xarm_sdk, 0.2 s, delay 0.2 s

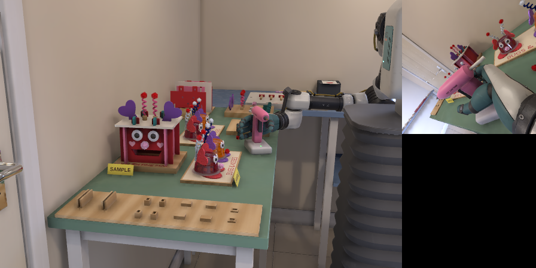R 415 -167 83, 5 100 -7, 100 -5 2, 78, tips 15 0 125, 21 92 126, 4 93 125, -12 93 122, -28 94 107. Base. Camera 334 1191 434, 18 -95 -27, -98 -19 0
arm.set_servo_cartesian([414.6, -166.5, 82.5, 162.4, -85.7, 104.8])
arm.set_gripper_position(688)
arm.move_thumb(15.0, 0.0, 124.6)
arm.move_index(21.2, 92.2, 125.7)
arm.move_middle(4.0, 93.2, 125.4)
arm.move_ring(-12.4, 93.2, 121.6)
arm.move_little(-28.0, 94.2, 107.3)
base.move(0.0, 0.0, 0.0)

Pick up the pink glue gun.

arm.set_servo_cartesian([416.2, -144.4, 81.8, 163.0, -85.5, 104.1])
arm.set_gripper_position(575)
arm.move_thumb(15.0, 12.0, 125.0)
arm.move_index(21.1, 87.3, 125.7)
arm.move_middle(4.0, 89.4, 125.3)
arm.move_ring(-12.5, 92.6, 121.6)
arm.move_little(-28.0, 94.4, 107.8)
base.move(0.0, 0.2, 0.0)
